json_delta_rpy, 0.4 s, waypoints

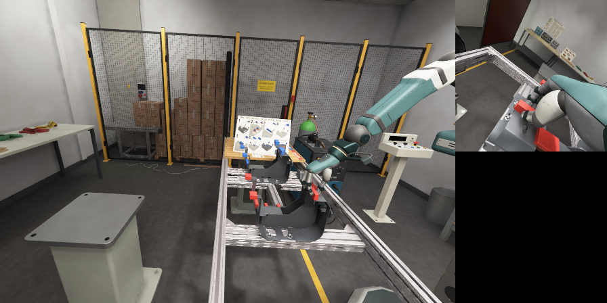R 84 714 173, -10 4 -99, 20 98 2, 8, tips 15 35 124, 22 58 125, 4 58 125. Base. Camera -436 1138 517, 92 -18 -34, -18 -98 5

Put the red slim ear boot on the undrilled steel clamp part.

{"arm": {"position": {"x": -0.5, "y": -0.6, "z": -1.0}, "rotation": {"roll": -0.2, "pitch": 0.0, "yaw": 0.0}, "grip": 0.10, "thumb": {"thumb_x": 0.0, "thumb_y": -1.9, "thumb_z": 0.1}, "index": {"index_x": -0.1, "index_y": 2.4, "index_z": 0.2}, "middle": {"middle_x": 0.0, "middle_y": 2.4, "middle_z": 0.3}}}
